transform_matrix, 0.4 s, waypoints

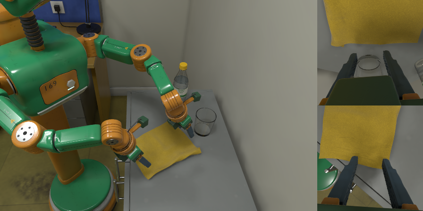R 456 56 66, 7 42 -91, 99 -16 0, 45. L 488 259 64, 6 42 -90, -99 16 1, 48. Camera 761 -264 738, -45 57 -69, 76 65 5
right matrix: 0.141 0.987 0.070 0.456 0.895 -0.158 0.417 0.056 0.423 0.004 -0.906 0.066; gripper: 0.045
left matrix: -0.151 -0.987 0.063 0.488 -0.892 0.163 0.421 0.259 -0.426 0.007 -0.905 0.064; gripper: 0.048

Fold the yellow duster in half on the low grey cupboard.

right matrix: 0.250 0.961 0.121 0.452 0.870 -0.278 0.407 0.057 0.424 0.003 -0.906 0.017
left matrix: -0.244 -0.962 0.119 0.490 -0.857 0.272 0.437 0.258 -0.453 0.005 -0.892 0.016
